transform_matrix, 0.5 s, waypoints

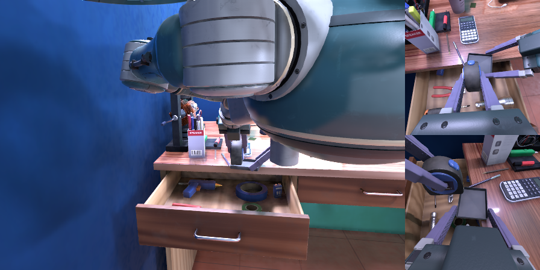R 371 -220 153, 61 36 -70, 50 -86 0, 74. L 376 -141 213, 42 -47 -78, -74 -67 1, 32. Camera -183 372 451, 80 -55 -25, -58 -82 -3
right matrix: 0.607 0.504 0.614 0.371 0.356 -0.863 0.357 -0.220 0.710 0.001 -0.704 0.153; gripper: 0.074
left matrix: 0.530 -0.739 0.416 0.376 -0.571 -0.673 -0.470 -0.141 0.627 0.011 -0.779 0.213; gripper: 0.032

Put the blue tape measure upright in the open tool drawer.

right matrix: 0.607 0.504 0.614 0.371 0.356 -0.864 0.356 -0.220 0.710 0.003 -0.704 0.153; gripper: 0.069
left matrix: 0.582 -0.645 0.496 0.363 -0.485 -0.765 -0.424 -0.107 0.653 0.006 -0.758 0.133; gripper: 0.000
